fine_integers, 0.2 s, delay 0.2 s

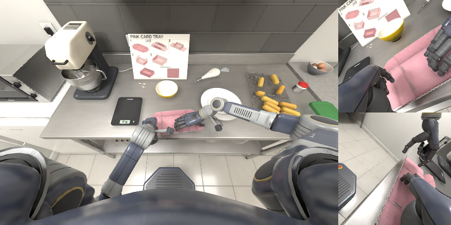R 387 -124 -4, 1 2 -100, -14 99 2, 96, tips 15 -37 105, 21 129 107, 4 131 108, -12 131 104, -31 125 83. L 357 72 38, 1 -9 -100, -99 -11 0, 48, tips 15 -4 124, 15 -91 125, 6 -44 75, -10 -40 66, -21 -39 60. Base. Head 0 58. Camera 96 -2 641, 53 0 -85, 0 -100 0
38732,-12435,-381,-2252,31225,378,9600,1457,-3685,10547,2090,12927,10701,365,13059,10829,-1248,13092,10436,-3097,12516,8322,35714,7228,3788,22922,-20571,1014,4838,1533,-365,12416,1466,-9055,12491,603,-4352,7462,-994,-3991,6588,-2103,-3935,5963,0,0,0,3,10125

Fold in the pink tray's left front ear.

38892,-12787,-1643,-2128,31332,-490,9600,1395,-3098,11025,2089,12928,10698,4,11410,11714,-1225,13048,10417,-3092,12529,8310,38273,7409,2206,22941,-20548,1015,4841,1584,-391,12404,1470,-9060,12489,591,-4333,7434,-999,-3990,6632,-2115,-3890,6000,2,1,2,3,10125
